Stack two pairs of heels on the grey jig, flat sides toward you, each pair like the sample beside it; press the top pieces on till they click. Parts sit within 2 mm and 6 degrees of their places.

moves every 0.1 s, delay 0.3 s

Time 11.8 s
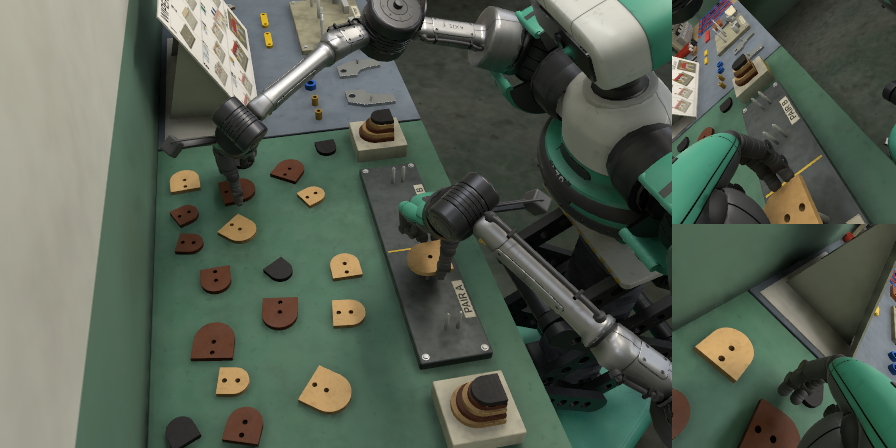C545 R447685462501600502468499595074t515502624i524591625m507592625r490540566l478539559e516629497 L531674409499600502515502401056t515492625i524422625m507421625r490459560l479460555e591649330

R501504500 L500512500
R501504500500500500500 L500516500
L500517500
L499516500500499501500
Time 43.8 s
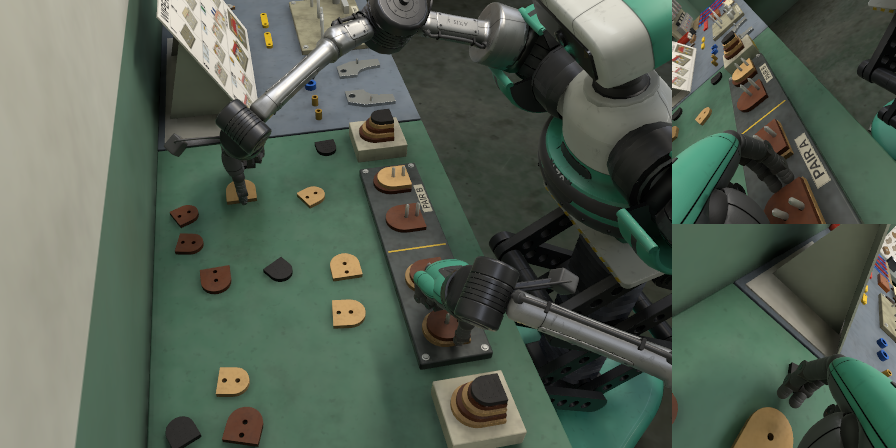C545 R450685462500600502475498597067t515506624i524588625m506588626r490540566l478539559e518625495 L535682385502600503516502401050t515487624i523423625m507423626r490459560l479459554e611638326

R500508502501507500500t500505500i500494500m500495499
R500510501501506499500t500505500i500494500m500495500
R500508500t500505500i500495500m500495500
R500505500t500504500i500495500m500495500
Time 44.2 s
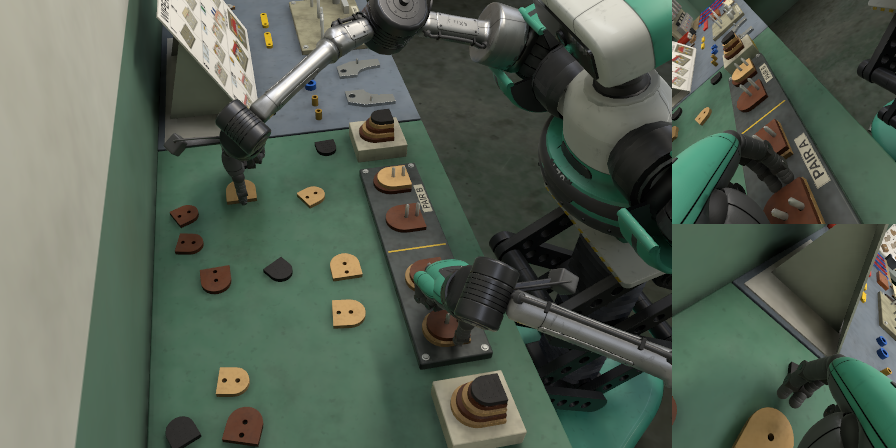C545 R450685462500600502477498597066t515506624i524587625m506587625r490540566l478539559e517626495 L535682385502600503516502401050t514487624i523423625m507423626r490459560l479459554e611638326

R501505501t501505500i500495500m500495500
R500505501t500505500i500495500m500495500
Rt500501500i500501500m500495500 Lt501494500i500503500m500503499
Rt500504500i500499500m500499500
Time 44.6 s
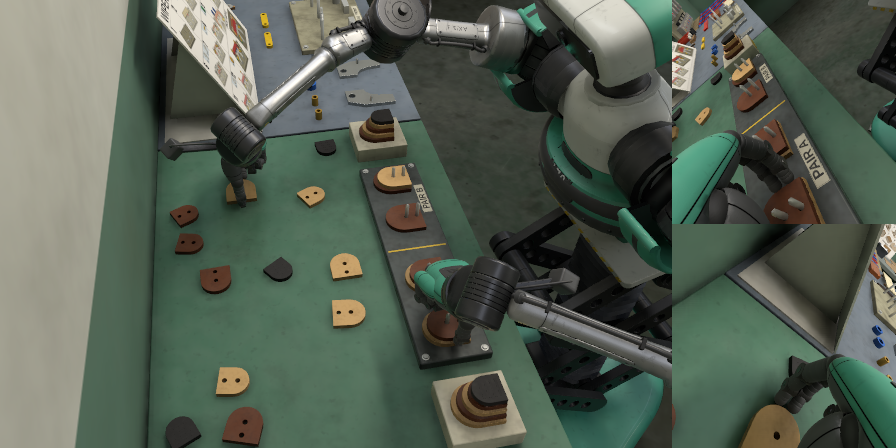C545 R450688463501600502482498598054t515511624i524579625m506580625r490540566l478539559e517628493 L535682385502600503516502401050t514487624i523423625m507423626r490459560l479459554e611638326

Rt501506500r500500498l501500498
Ri500498500r500500497
Rt501507500i500498500m500498500r500500497l501500497
Rr500500497
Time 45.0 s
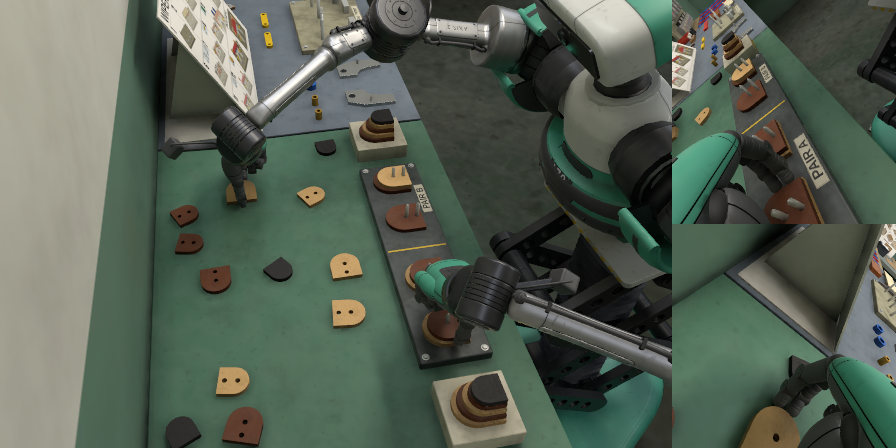C545 R450688463501600502483498598052t515510624i524578625m506577625r490540566l478539559e517628493 L535682385502600503516502401049t514487624i523423625m507423625r490459560l479459554e611638326

hold
R500504500t501507500i500498500r500501498l500501498 Lt501496500i500502500
R500499500 Lt500499500i500501500m500501500
R501493500501499500500 L499498500t500501500i500499500m500499500
R504482499501497501500 L498495500t500501500m500498500
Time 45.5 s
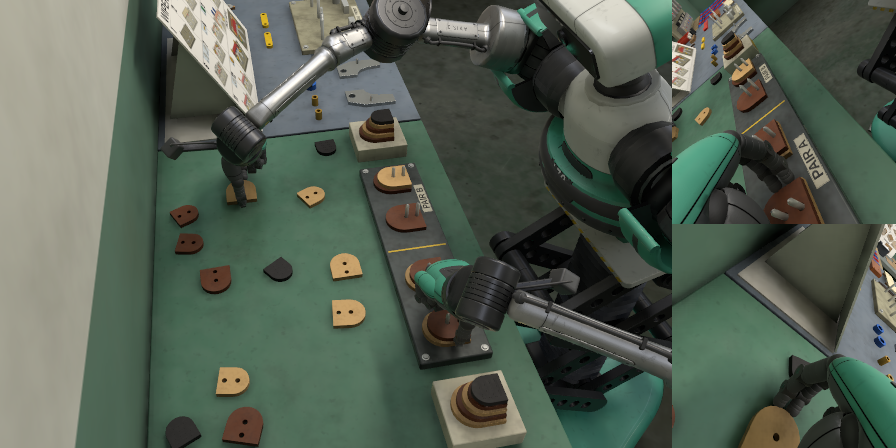C545 R450688463501600502483498598051t515511624i524577625m506577625r490540562l479539556e517628493 L535682385502600503516502401049t514487624i523423625m507423625r490459560l479459554e611638326

R511473497500493501500 L497491501t500502500i500498500m500498500
R526472492500484500500 L491487503500501500500t500503500i500495500m500495500r500500501l500500501
R540477488500475500500i499496500m500497499r499501499 L483484505500502500500t500502500i500495500m500495500r500501503l500501502
R551483485500468499500 L472485508500503501500i500496500r500502503l500502503
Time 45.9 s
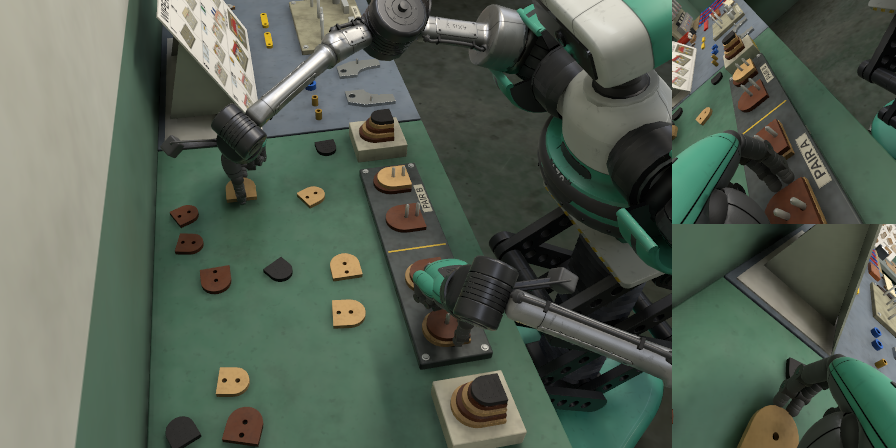C545 R451685462500600502481498598051t515512624i524577626m506578626r491541560l479540554e517626494 L535681385502600503516502401052t515488624i523422625m507422625r490459560l479459554e611638326

R557488483500465499500 L464486510500503501500r500501503l501502503e463483512
R560491481500463499500 L457488511499504501500e456482517
R561491481500462499500e516483528 L455490511499504501500t501499500r500500502l501500502e455485519
R561493481500461499500e515486525 L453495511500504501500e455493522
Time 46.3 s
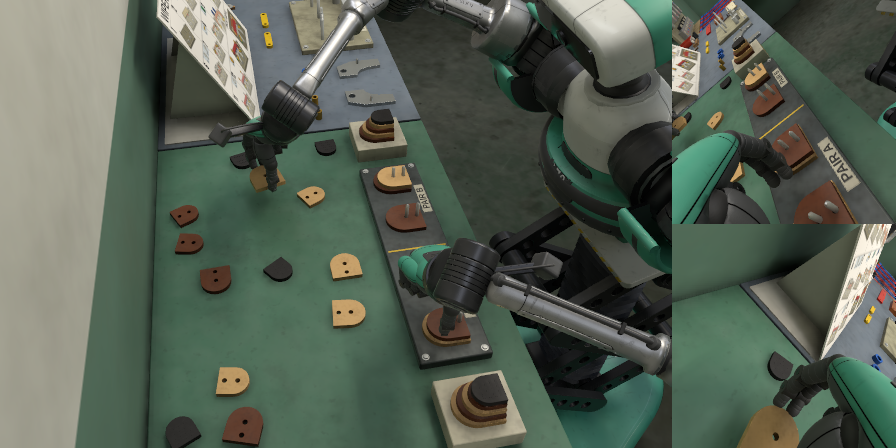C545 R466675458499600502451498587050t516512624i524577626m506577625r490542560l479540554e521614507 L528676386502600503514502401059t514491624i523417625m507417625r490460563l478460557e603634328

R560490481500462499500 L454497511500504502500r500500501e457495524
R561492481500462499500 L463511509499504501500e463502522
R559494482500463499500 L473523507499503501500e474509515
R552499483500467499500 L485528503e488510506
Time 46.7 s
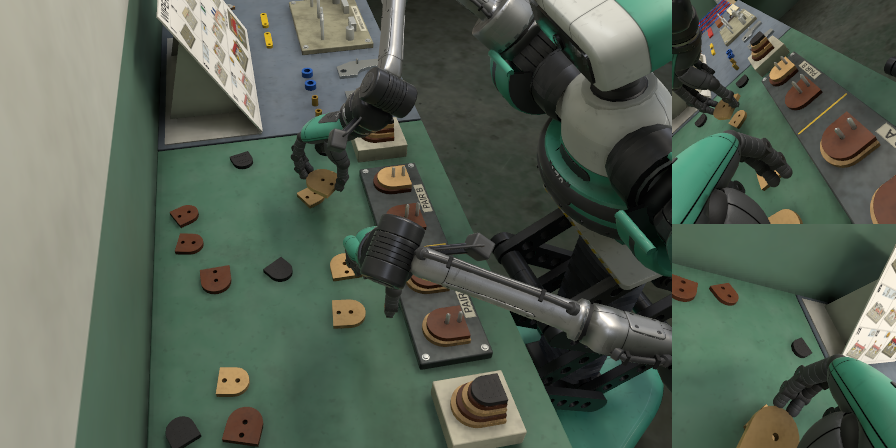C545 R490672450498600502413497549050t515512624i524577626m506577625r490542560l479540554e528606519 L509672391501600502508502400059t515490624i524416625m507416625r490460565l479461559e584629336

R542505486501473498500 L495527500e496510500
R527509491500482498500 L500519499e500506498
R515511495500491499500 L501512499
R506508498500496499500 L501506500
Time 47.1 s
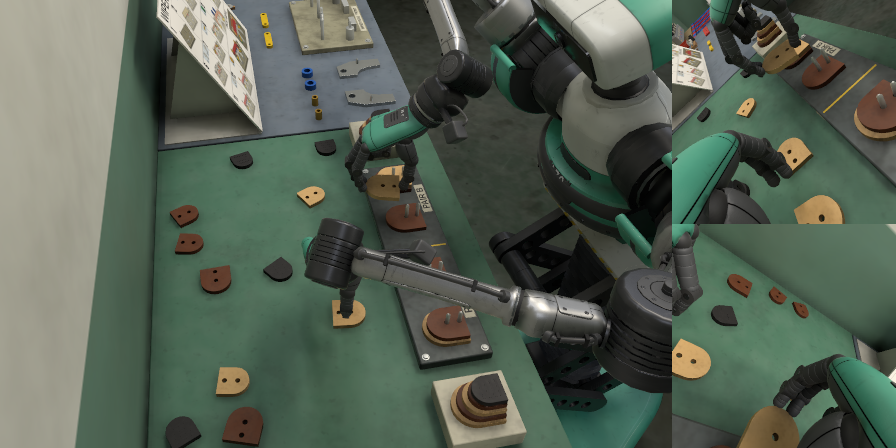C545 R514670442497600501400497500050t515512624i524577626m506577625r490542560l479540554e531604525 L497679394501600501504501400059t515490624i524416625m507416625r490460565l479461559e572631343

R502503499
R500500500499500499500
hold
hold
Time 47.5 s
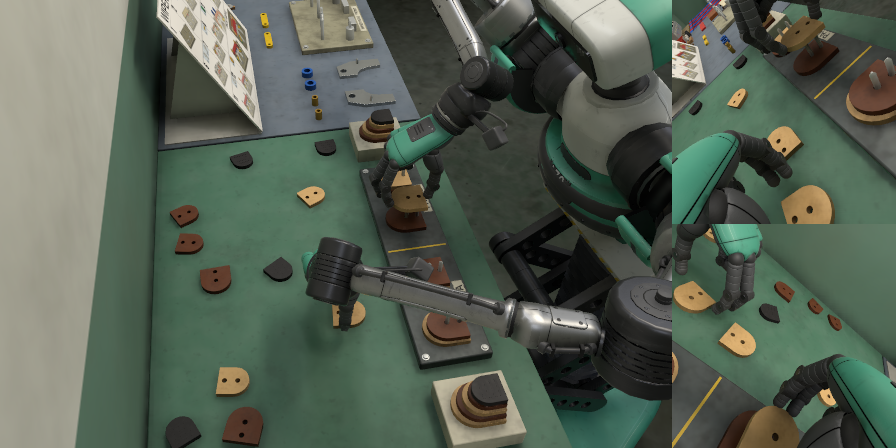C545 R522673440498600502402498482050t515512624i524577626m506577625r490542560l479540554e531605525 L497685393500600501504501400059t515490624i524416625m507416625r490460566l479461559e572633342

R500500499499500500500 L500505500501500500500t500497500i500503500m500503500
R499502499499499499500 L500510500t500495500i500505500m500505500
R499505499499499499500 L500511499t500495500i500505500m500505500
R500507500 L500508500t500495500i500505500m500505500
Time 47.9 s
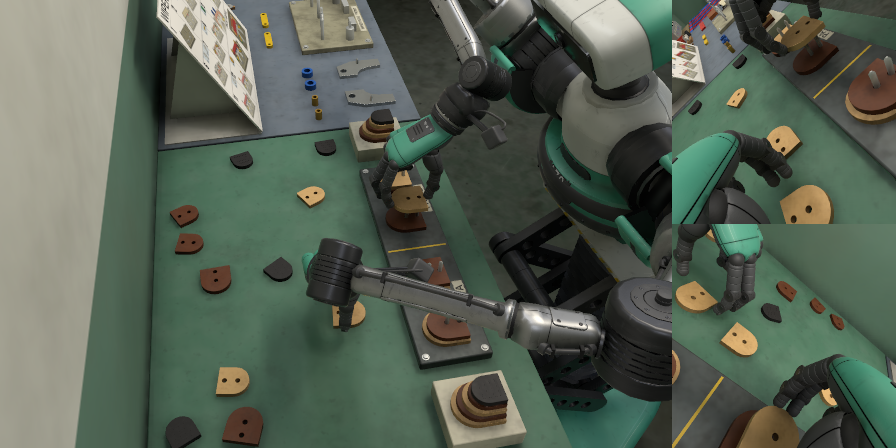C545 R522673440499600501402499482050t515512624i524577626m506577625r490542560l479540554e531605526 L497685393500600501504501400059t515490624i524416625m507416625r490460565l479461559e572633342

R501509500 L501505500t500496500i500505500m500505500
R500511500 L501504500500501500500i500505500m500505500
R499512500 Lt500496500i500505500m500505500
R499512500 Lt500499500i500501500m500501500
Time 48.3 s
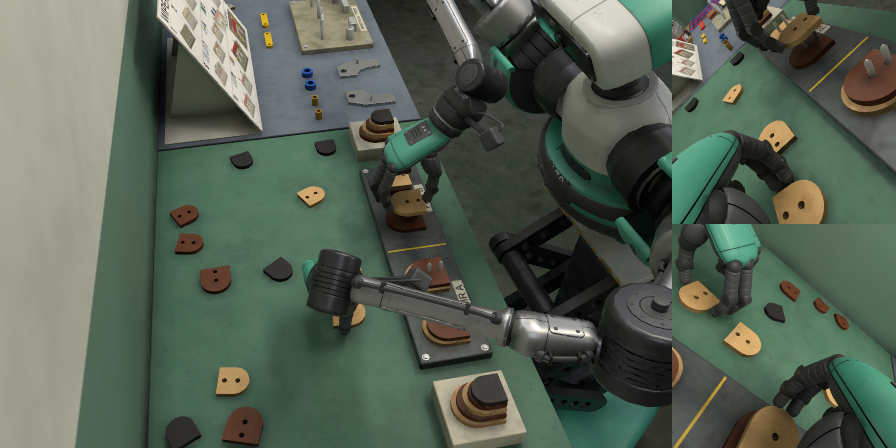C545 R522675439500600499402500481050t515512624i524577626m506577625r490542560l479540554e530606526 L497688393500600502504502400049t516485624i523422625m507422625r490460566l479461559e572635342

R500509500 Lt500495499i500501499m499502499r500499499l500500499
R500506500 Lr500500497l500500498
L500504500t500494500i500502500r500500497l500500497
Lm500502500r500500497
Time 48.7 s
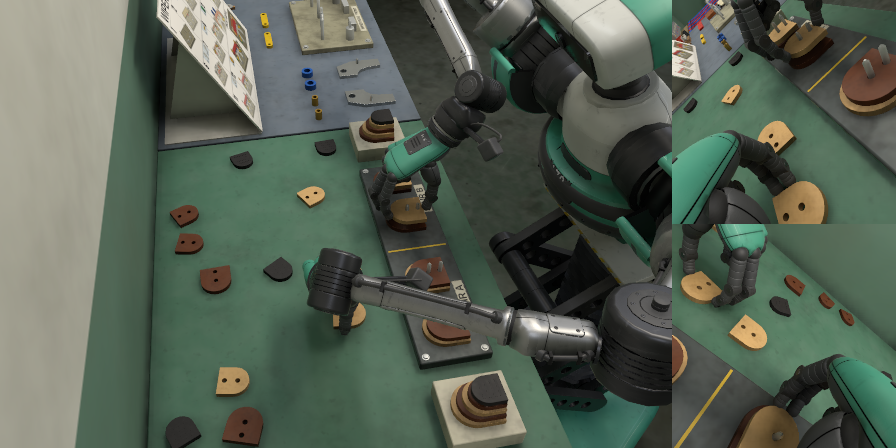C545 R522681439500600499402500481050t515512624i524577626m506577625r490542560l479540554e528608524 L497689393500600501503501400045t515486624i524426626m507426626r490460565l479461559e572635342

Ll501499498
Lr500499498
Rt499505500i500498500m500498500 L500503500
Rt500502500i500499500m500499500 L501497500t499493500i500503500l500499499
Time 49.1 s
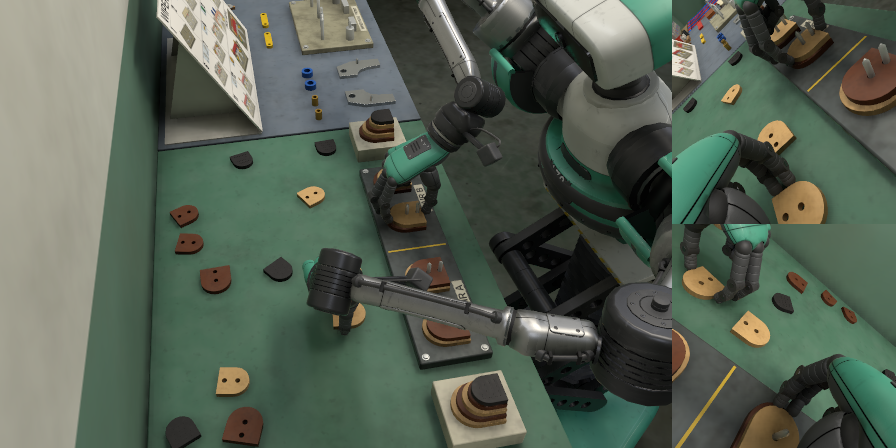C545 R522682439500600499402500481050t515512624i524577626m506577625r490542560l479540554e528608524 L497689393500600501503501400044t515485624i524426625m506426625r490460562l479461557e572635342

R500498500t500499500i500501500m500501500 L501489500501499500500
R500494500t500499500i500501500m500501500 L502478500501494500500
R500489500t500498500i500502500m500502500 L506471499500487500500e517485492
R499480500t500497500i500504500m500504500r500500501l500500501 L511474497500476500500e529483485
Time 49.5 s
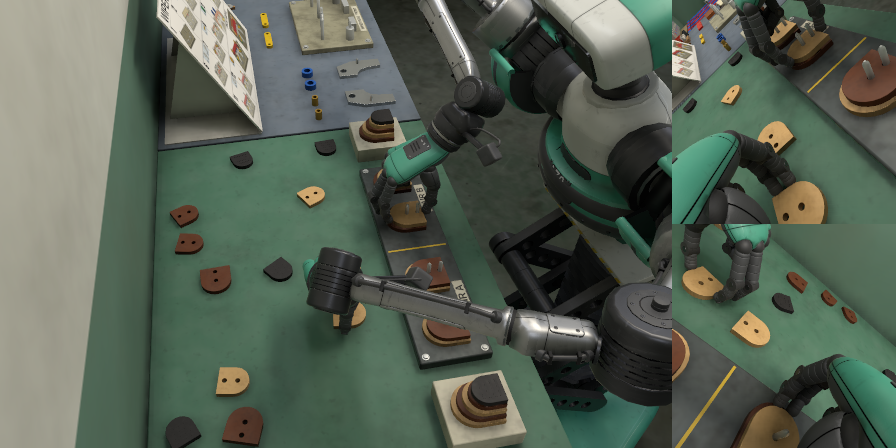C545 R522681439500600499402500481052t515511624i524578626m506578625r490542560l479540554e528608524 L497687393500600502504502400044t514484625i524426626m506426626r490459560l479459555e573634342

R496473499t500498500i500506500m500505500r500500502l500500502 L515481496500466500500e540484482
R483472494t500501500l500500503 L518489495500459500500e545485482
R470477489t500501500r500500502l500500502 L519493495500457500500
R459484485i500500499r500500502l500500502 L518494495500456500500
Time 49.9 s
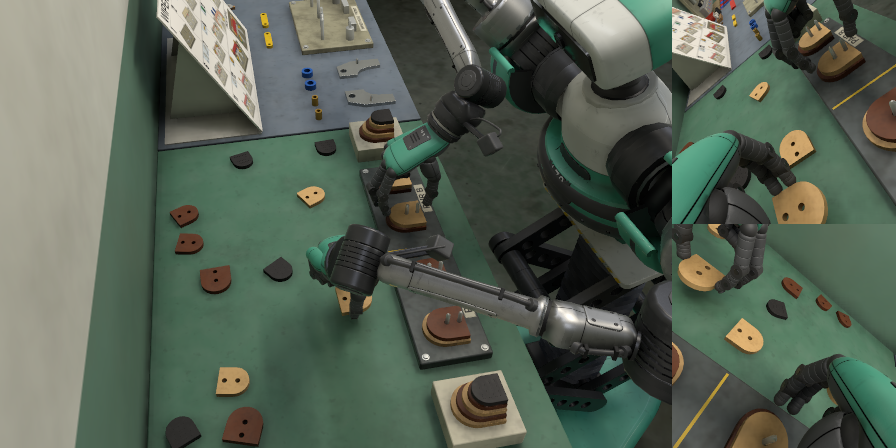C545 R521675439500600499402500481057t515509624i524581626m506581625r490542560l478540555e529607526 L500678393500600501528501404044t514484625i524426626m506426626r490459560l479459555e579630339

R455493484500499501500r500500502e494503488 L518495496500457500500
R453499483r500500502 L518495496501456500500e524499495
R452500483l501500501 L518495496500455500500e514510493
R451501482500500501500 L518495495500455500500e505506497
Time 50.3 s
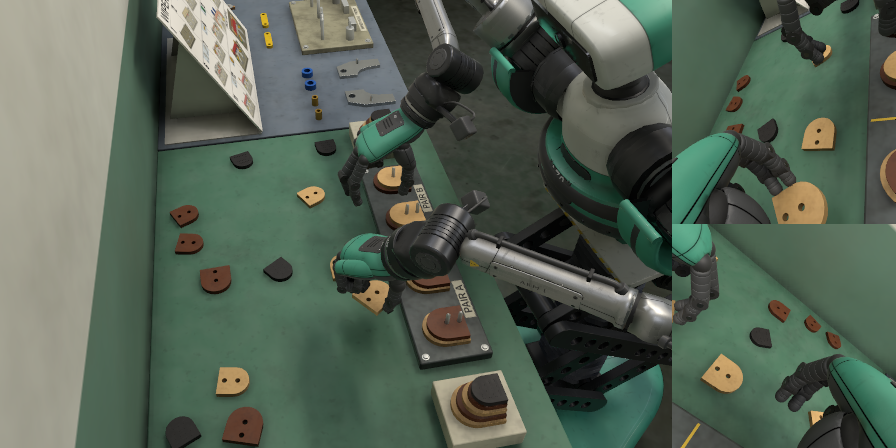C545 R508667435500600500402500481059t515509624i524584625m506583625r490542563l478540558e529607525 L508675391499600501579501438044t514484625i524426626m506426626r490459560l479459555e597624332

R450502482r500499501l501499501 L518495495500455500500e497499501
R451502483500499501500 L518494495500454499500e489489506
R451502483r500499501 L518495496500454499500e483481511
R451501482 L518495496499455499500t501494499i499503499m500503499r500499499e479475516
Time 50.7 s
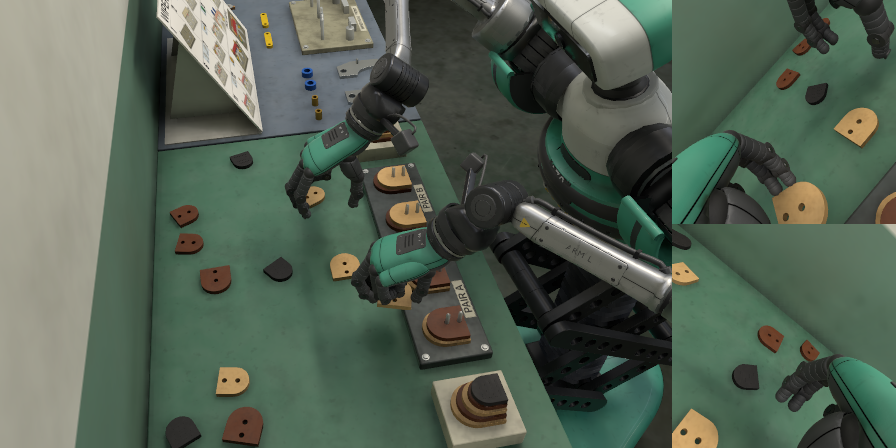C545 R488667427500600500402500481059t515509624i524583625m506583625r490541565l479540559e526609518 L515673389498600501600502496043t514484625i524426626m506426626r490459560l479459555e604625330

R451502482 L519496496499455498500e476474519
R451503482 L519495496500455498500e475475521
R452507483500500502500 L519495496500454498500e476478521
R458516485 L519495496500454498500e478479522
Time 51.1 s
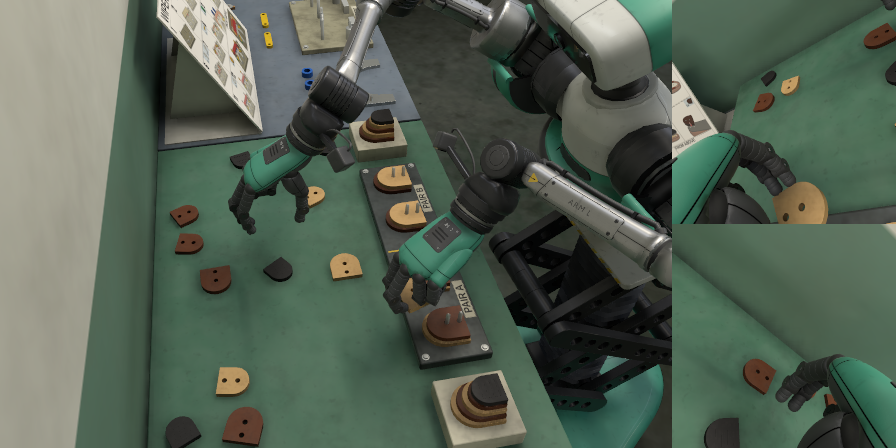C545 R467668420500600501402500480059t515509624i524583625m506583625r490540566l479539559e521614507 L523671387498600500582501557043t514484625i524426625m506426625r490459560l479459555e599619334

R467526488 L519496496500455498500e482481522
R480530493 L517499497500459498500e485486518
R493531497 L515504498500465498500e486494512
R499523499499499501500 L511509498500475498500
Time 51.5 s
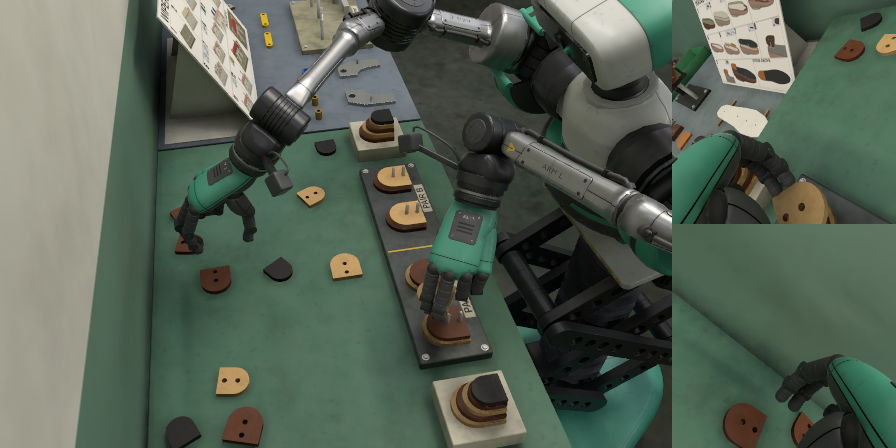C545 R449672414500600501402500479059t515509624i524583625m506583625r490540566l479539560e519622493 L531669385499600500530500595043t515484624i523426625m506426625r490458560l479459555e591610342

R501515499 L507513499500486498500
R500509500 L503511500500494499500
hold
L500500500500500499500
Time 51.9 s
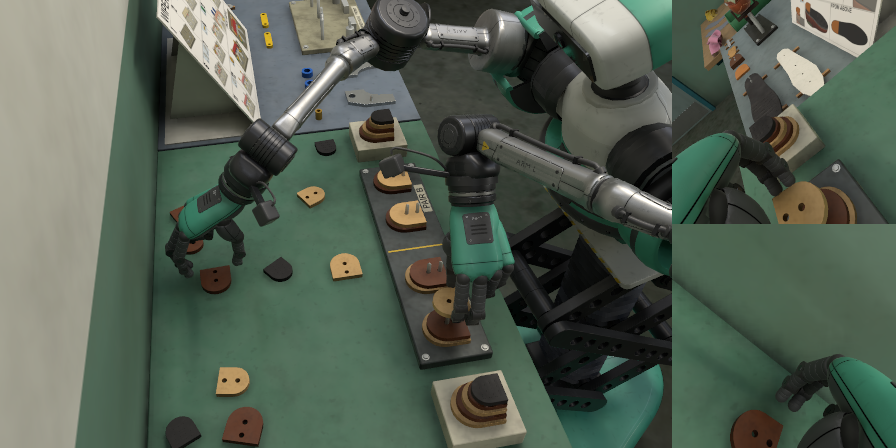C545 R445683413499600501402499479059t515509624i524583625m506583625r490540566l479539560e518629489 L536672384500600500487500599043t515484624i523426625m506426625r490458560l479459555e586607346

R501499500
hold
hold
hold
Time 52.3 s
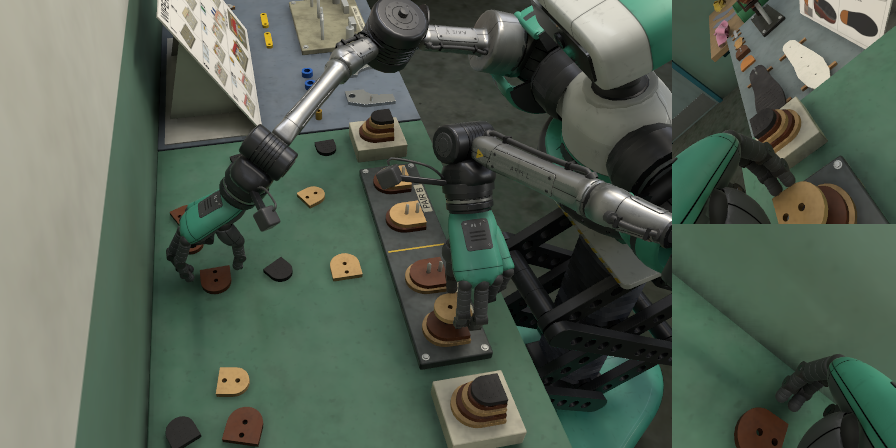C545 R445685413498600500402499479059t515509624i524583625m506583625r490540566l479539560e517630489 L536674384501600499484501599043t515484624i523426625m506426625r490458560l479459555e584608347

R500504500t500505500i500494500m500495500 L500501500499499500500
R500509499501501500500 L500503500
R500511499t500505500i500495500m500495500 L500506500
R501509500t500504500i500495500m500495500 L500508500
R501505500t500504500i500495500m500495500 L500511500
Rt500504500i500496500m500495500 L500513500
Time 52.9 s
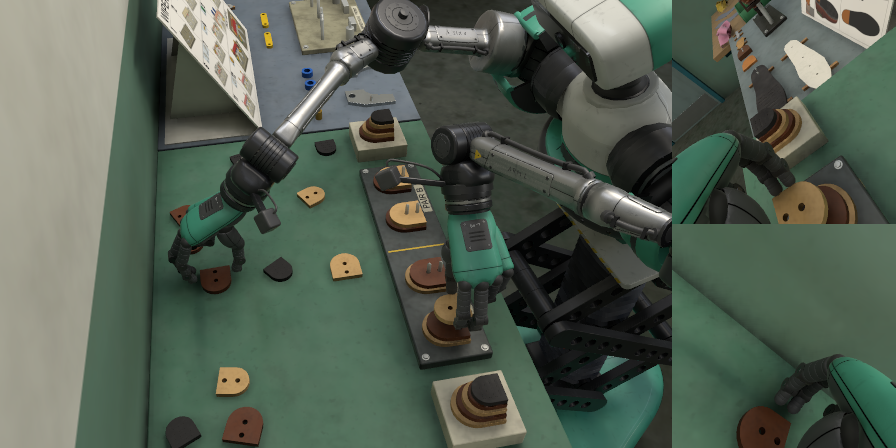C545 R445686413498600501402499479052t515513625i524579625m506580625r490540566l479539560e517630489 L536674383501600499483502599043t515484624i523426625m506426625r490458560l479459555e584608347

R499505500t500501500i500501500m500499500 L500511500
Rt500505500i500499500m500498499r500500499l500500499 L500507500
Rr500500497l500500497
Ri500497500m500498499
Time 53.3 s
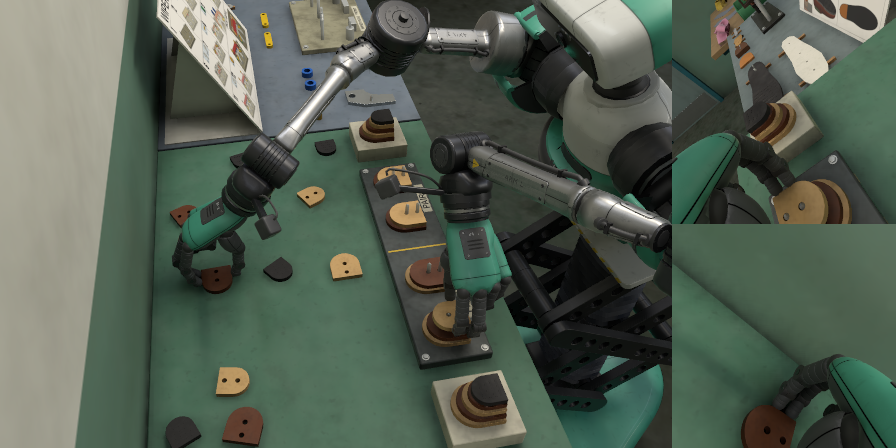C545 R445688412499600501402499480044t515515624i524575625m506575626r490540566l479539560e517631488 L536679383501600499483502599043t515484624i523426625m506426625r490458560l479459555e582609347

Rt500506500r500500497l501500497
Rm500497500r500501497l501501498
Rt500506499l500501498 Lt498494500
hold
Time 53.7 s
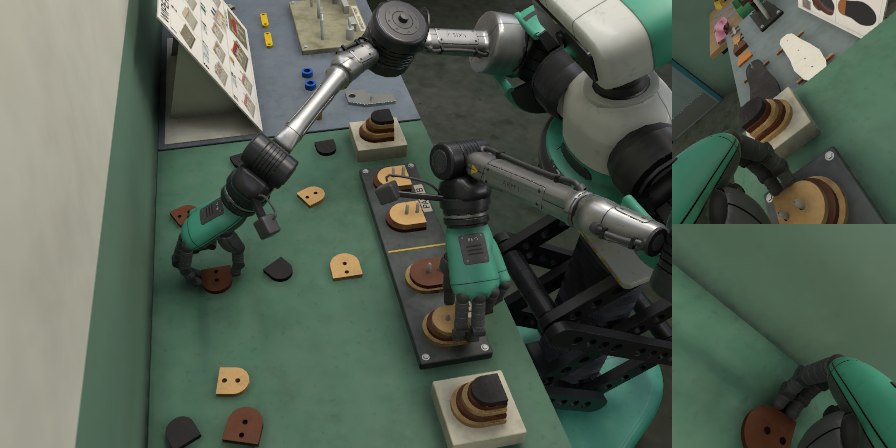C545 R445688412499600501402499480044t515515625i524575625m506575625r490540563l479539557e517631488 L536680384501600499483502599043t515484624i523426625m506426625r490458560l479459555e582610347

R500504500 Lt499496500i500502500m500502500
R500499500 Lt500499500i500501500m500501500
R501492501 L499498500t501500500i500499500m500499500
R505481503500503501500 L499494499500501500500t500501500i500499500m500499500
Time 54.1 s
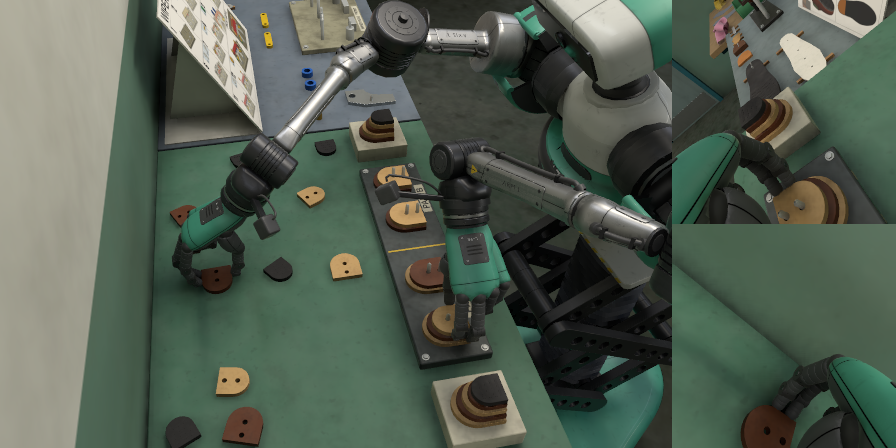C545 R445688412499600501402499480044t515515624i524574625m506574626r490541560l478540555e517631488 L536680383501600499483501599044t515484625i523426625m506426625r490458560l479459555e582610347

R511472507499507501500 L499488498500503500500t500502500i500498500m500498500
R525472516500514500500 L497481496500509500500t500504500i500495500m500495500r500500501l500500501
R537477526500522499500 L494477492500516500500t500508500i500490500m500490500r500501503l500500502e517495494
R546485532500528499500 L490475488500523501500t500505500i500492500r500501505
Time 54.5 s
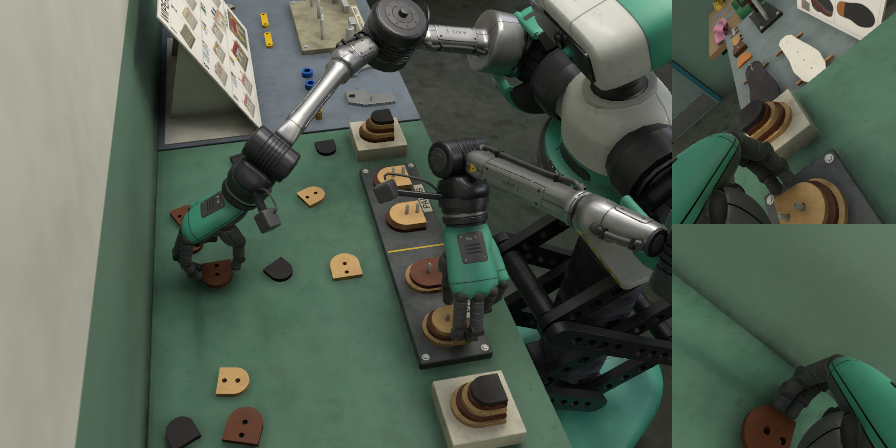C545 R447683413498600501402499482044t515515624i524574625m506574626r490541560l478540555e517629489 L536679383501600499484501599046t515485625i523425625m506425626r490458560l479459555e582610347

R551490535500531499500 L487474485500529501500r500502503l500500502
R554492537501532499500 L485475483500533500500r500500502
R554493537501533499500e512477514 L485476482500534500500r500500502l500500501
R554493537501533498500e511481511 L484477483500534500500l500501501e526522480
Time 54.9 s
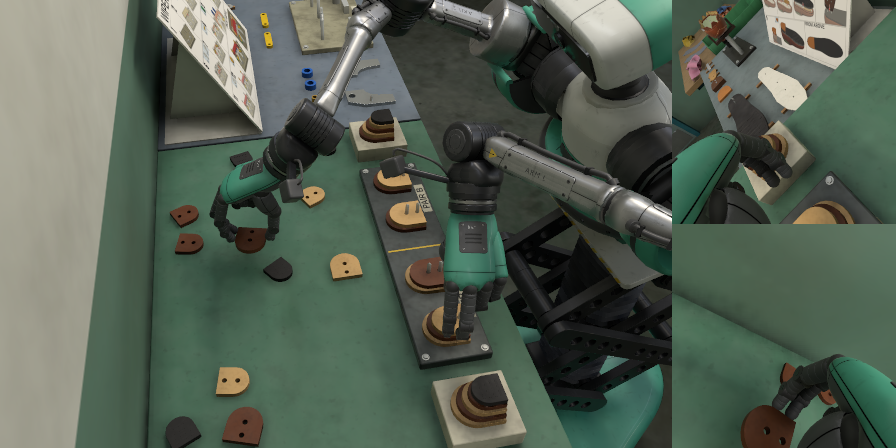C545 R462675424498600500401498515044t515515624i524574625m507574626r490541560l478540555e520618498 L532669379501600499510501599061t515492625i523416625m506415626r490459564l478459556e589608344

R554493537501533498500 L484476483500534501500e524525481
R554493537501533498500 L484477482500535501500e521528483
R553492537501533498500e513483512 L485477482500535500500l501500501e519524486
R553493537501533498500e516480512 L485478482500534500500e516519491
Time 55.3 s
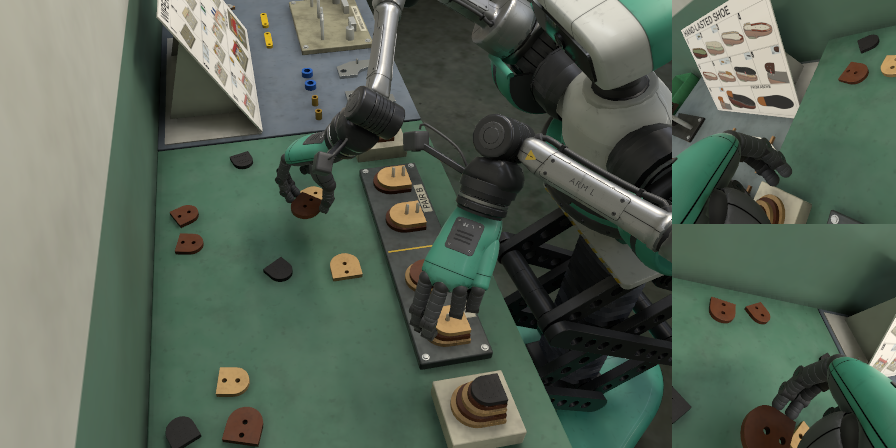C545 R485672439498600500418499558044t515516624i524574625m507574626r490541560l478540555e524609505 L526659373501600500556500583062t515492625i523415625m506415626r490460566l478460558e600615336

R552494536501533498500e515483514 L485480483500532501500l500500501e513513494
R547499532501529498500e511490514 L487486486500529501500l500501501
R538505527501524498500 L489494489500524500500
R525510518501516498500 L492503492500516500500
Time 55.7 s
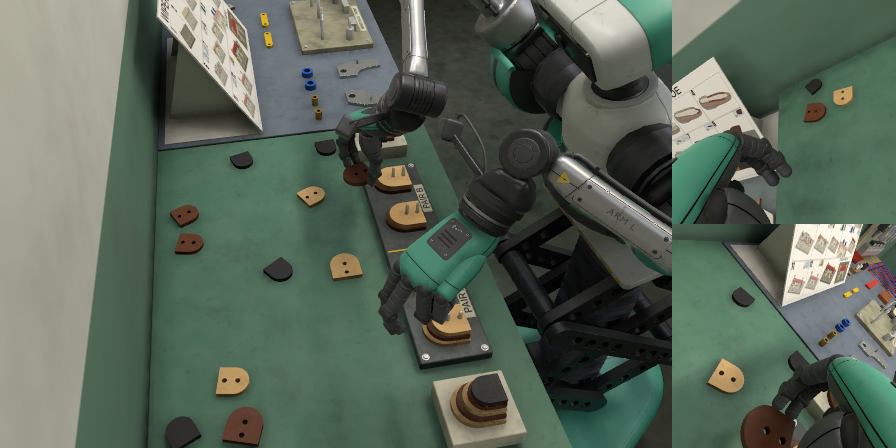C545 R506669454499600500453499588044t515516624i524574625m507574626r490541560l478540555e530602511 L519650365501600500589499547062t515492625i523415625m506415626r490460566l479460559e608624330

R514511510501509498500 L496508496500508501500
R506509503 L499507498500503501500
R502503501500501499500t501506500 L500502500500501500500
hold
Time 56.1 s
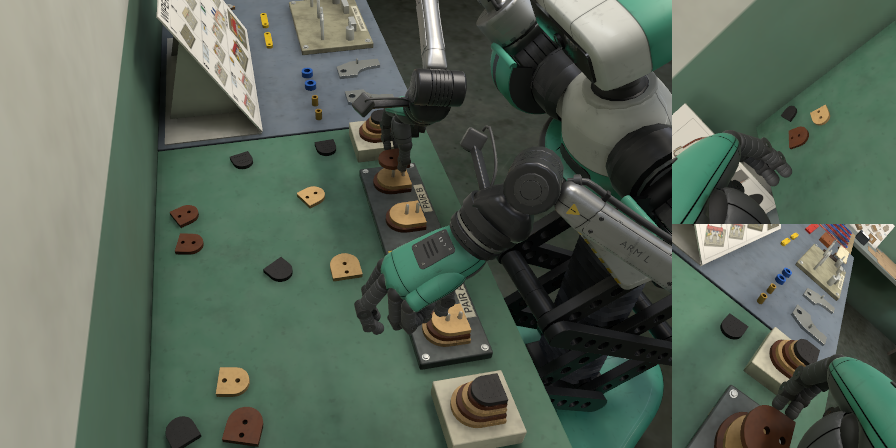C545 R520671464499600501481499598044t515516624i524574625m507574626r490541560l478540555e533599517 L515649361501600500598499518062t515492625i523415625m506415626r490460566l479461560e610628329

L500500501
R500500500
R500502499501501500500
R500503498
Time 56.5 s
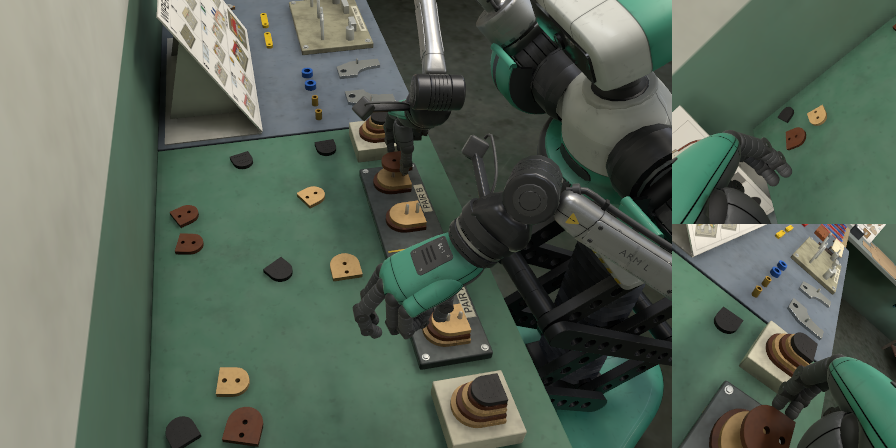C545 R521673464500600501483499598044t516516625i524574625m507574626r490541560l478540555e532600517 L515650361500600500599500517062t515492625i523415625m506415626r490460566l479461560e611629328

R500505499
R501507500
R501511501
R500513500
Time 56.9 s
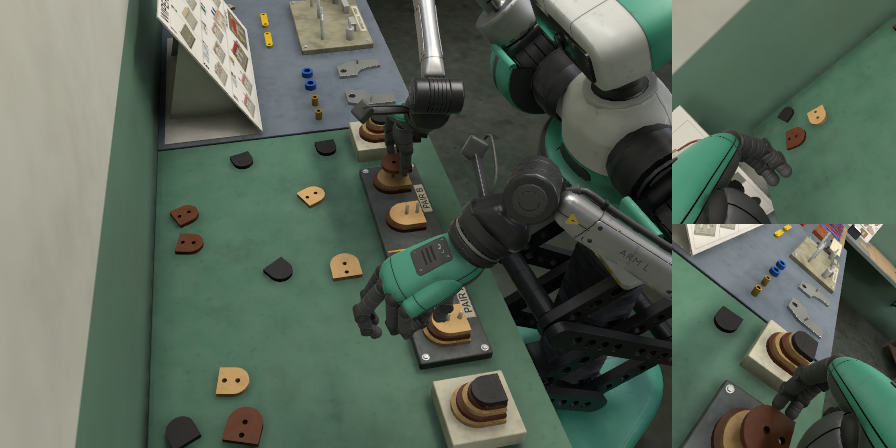C545 R521674464500600502484498599044t516516625i524574625m507574626r490541560l478540555e532600516 L515650361500600500599500517062t515492625i523415625m506415626r490460566l479461560e611629328

R500511500
R500506500
R500502500
hold
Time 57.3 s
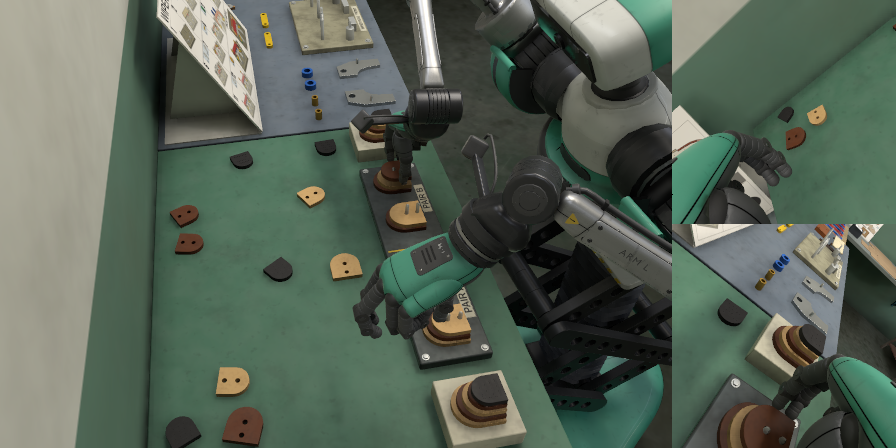C545 R521678464500600502483498599044t516516625i524574625m507574626r490541560l478540555e531602515 L515650361500600500599500517062t515492625i523415625m506415626r490460566l479461560e611629328

R501500500
hold
Rt500505499m500498499 L500500501t500499500i500501500m500502500
R500499500t500502500i500499500m500499500 L499502505t500498500l500500499
R500498501t500499500i500501500m500501500 L497504510t500496500i500502500m500503500r500500497l500500498
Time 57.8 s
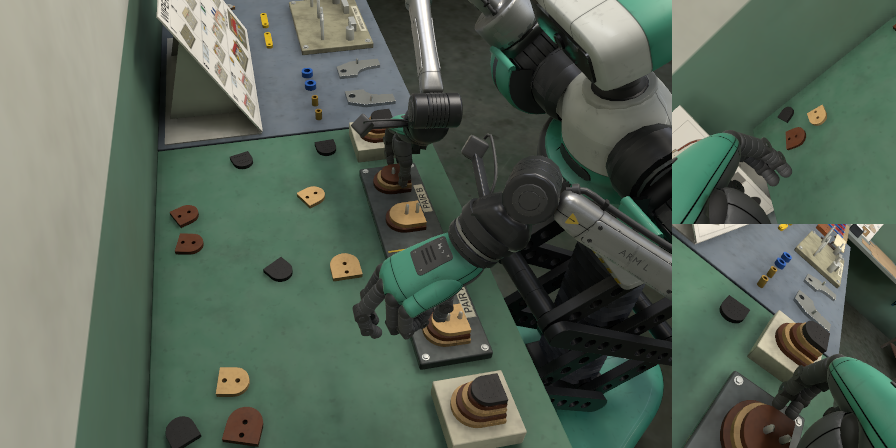C545 R521679464500600502483498599044t516516625i524574625m507574626r490541560l478540555e530602515 L515650361500600500599500517062t515492625i523415625m506415626r490460566l479461560e611629328

R499492501500499500500t500499500i500502500m500501500 L495507518t500501500i501500500m500501500r499500500l501500500
R497486502500496500500t500498500i500502500m500502500 L492510525t500500499m500499500r500500501l500500501
R492479504500488500500t500497500i500503500m500503500e508493513 L489513534500500501500l500500501e483488506
R487474508500479500500t500493500i500509500m500509500r500500502l500500502e511493521 L487516541
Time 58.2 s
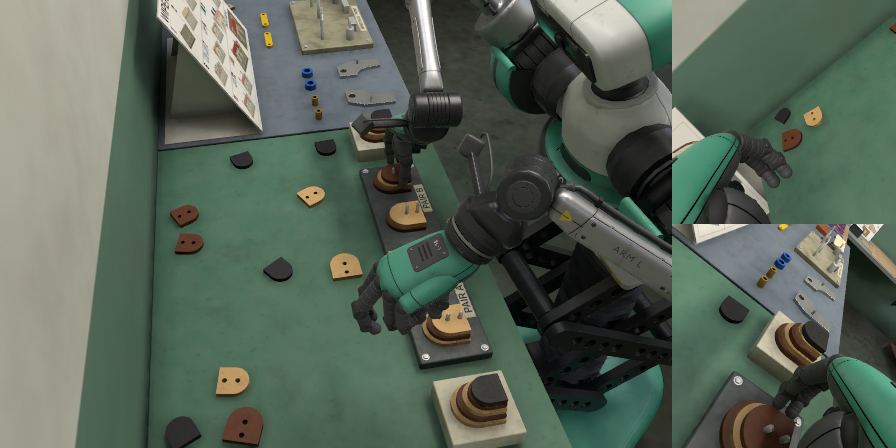C545 R521678464500600502483498599046t515515625i524575626m507575626r490541560l478540555e530602515 L514652365501600500599499517058t515490625i524416625m506417626r490460565l479461559e608628329

R483471511500470500500m500509500r500500503l500499504e512497531 L487518545i499500500
R479472512500464500500t500497500e511503538 L486520547
R477473513500462500500r500500502e512508543 L485519547
R477474513500461500500r500500502l501500501e514513545 L485519547500500501500
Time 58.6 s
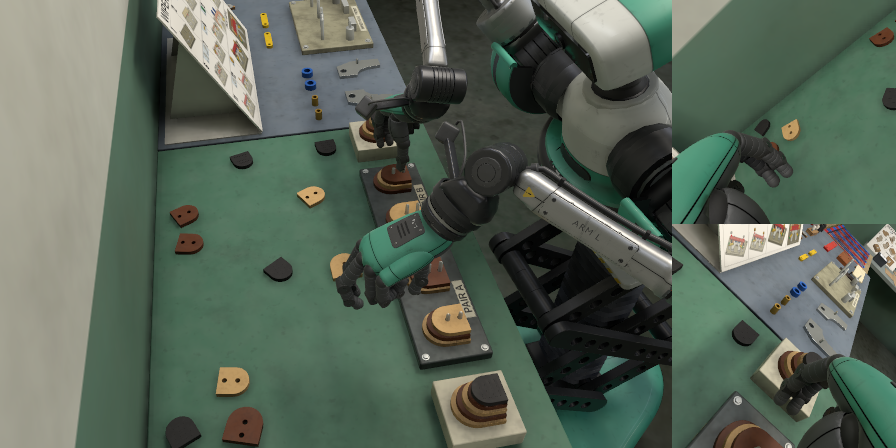C545 R516668467501600501456499590060t515509625i524584626m507583626r490541562l478540557e534600524 L509658381500600500599500517059t515490624i524416625m506416626r490460566l479461560e599623332

R477474513499461501500l501500501e512523546 L486521546
R477474513499461501500r500500502e509532545 L487522545
R477474513500461500500r500499501e507536541 L488525540
R477477513501462500500e507536534 L490530534
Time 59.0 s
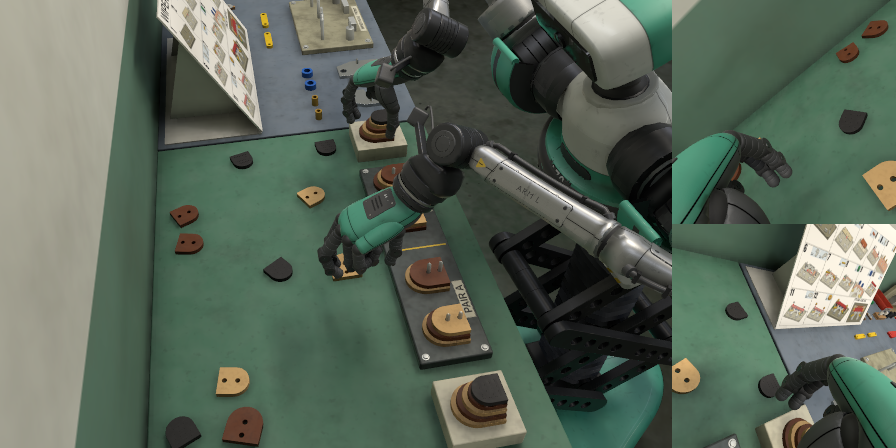C545 R508659471501600501419500559062t515508625i524585626m507586626r490541565l479539559e538603537 L503666397500600499599500517059t515490624i523416625m506416626r490460566l479461560e588618338

R479482512500466501500e508532527 L493530522
R482489510500471501500e506529521 L497528511
R489499506500480500500 L499521503
R495507503500489500500 L500514500
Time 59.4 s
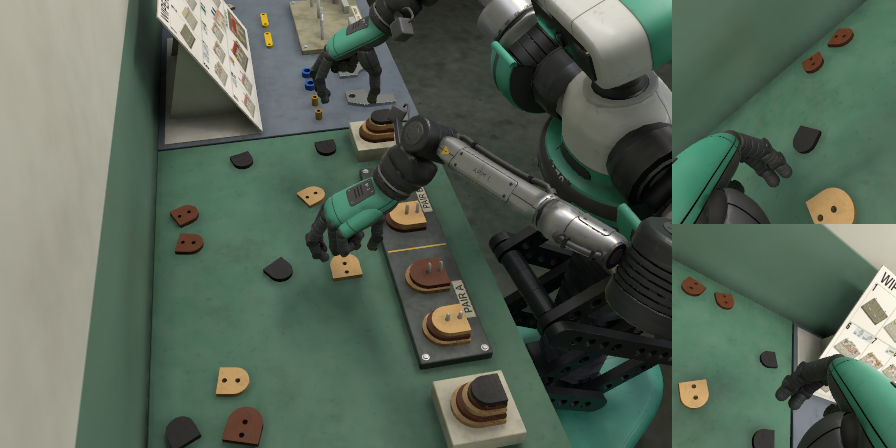C545 R498649477501600501400501508062t515508625i524585626m507586626r490540566l479539559e541617554 L499677413500600499599500517059t515490624i523416625m506416626r490460566l479461560e574617348

R499507501500495500500 L500507499500500501500
hold
hold
R500500500
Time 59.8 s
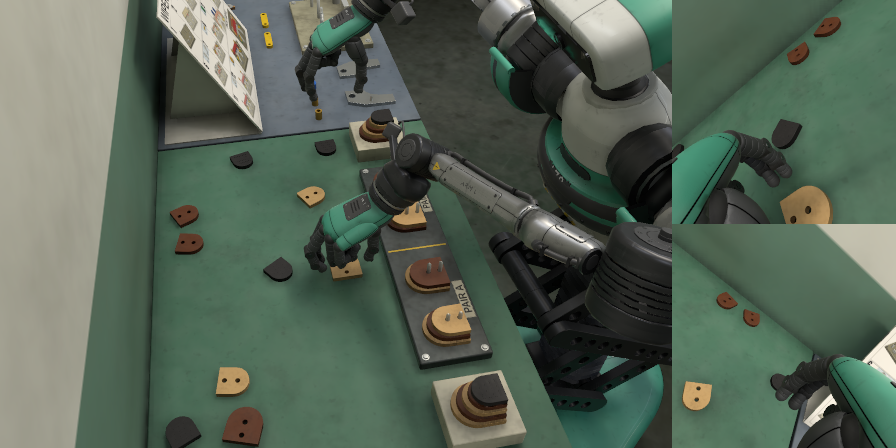C545 R493649479500600501401500483062t515508625i524585626m507586626r490540566l479539559e543626560 L498685415500600499599500517059t515490624i523416625m506416626r490460566l479461560e570620349

L500500500t500496501i500503500m500503500
L500505500t500494501i500505500m500505500
L501509500501500500500i500505500m500505500
L501510499t500496500i500505500m500505500
L500508499t500496500i500505500m500506500
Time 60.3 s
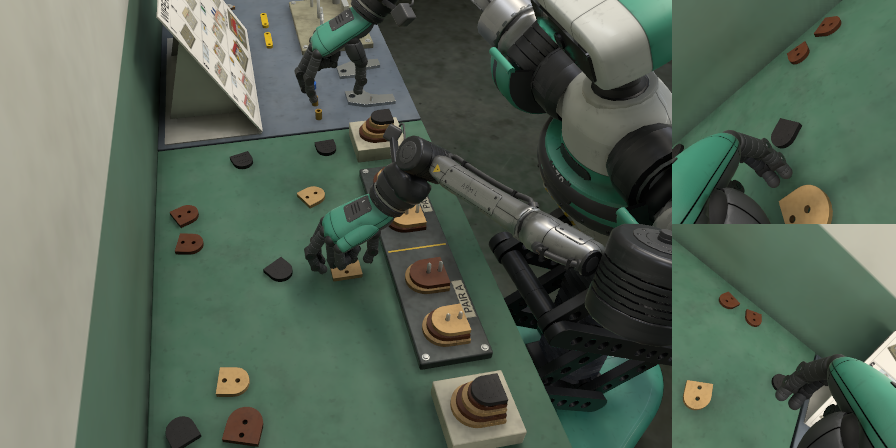C545 R493649479500600501402501482062t515508625i524585626m507586626r490540566l479539559e544626561 L498685415499600499599501517056t515488624i523418625m506418626r490460566l479461560e570620349

L500506500i500505500m500506500
Lt500501500i500505500m500502500
Lt500498500i500501500m500502499
Lt501495499i500501499m500503498r500500498l500499498
